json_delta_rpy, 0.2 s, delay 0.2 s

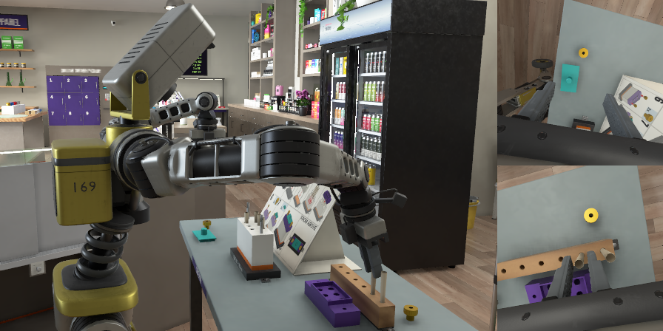R 478 -325 106, 29 -5 -96, -16 -99 0, 22. L 350 378 222, 0 0 -100, 99 -16 0, 72. Base. Camera -147 -1109 479, 39 91 -16, 92 -40 1

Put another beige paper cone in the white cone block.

{"right": {"grip": 0.17}}
